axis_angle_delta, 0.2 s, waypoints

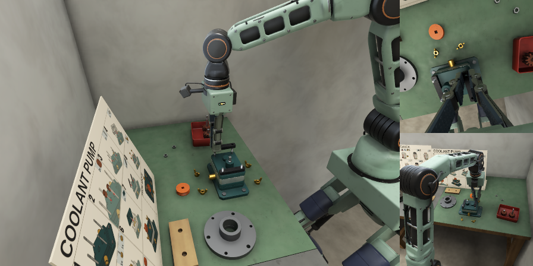R 515 -124 115, 0 0 -100, -1 -100 0, 13. Base. Camera 687 426 522, -19 -82 -54, -97 23 -2

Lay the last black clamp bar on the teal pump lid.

position: 0.0 0.0 -0.4; rotation: -0.20 -0.98 -0.02 0.1; gripper: 0.0
base: 0.0 0.0 0.0
